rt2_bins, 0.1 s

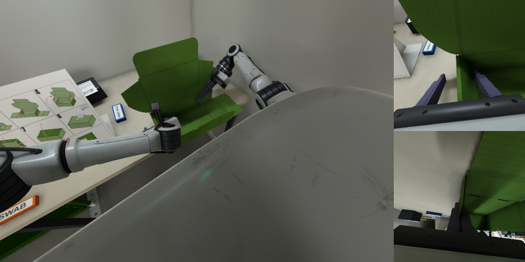R 527 -345 845, 5 77 -63, -100 6 -1, 3. L 509 -100 837, 76 -4 -65, -4 -100 2, 80. Base. Head -37 57. Camera 126 -41 1312, 44 -33 -84, -60 -80 0

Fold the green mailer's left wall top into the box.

0 128 128 128 128 128 128 253 128 128 128 128 128 128 96 128 128 128 128 128
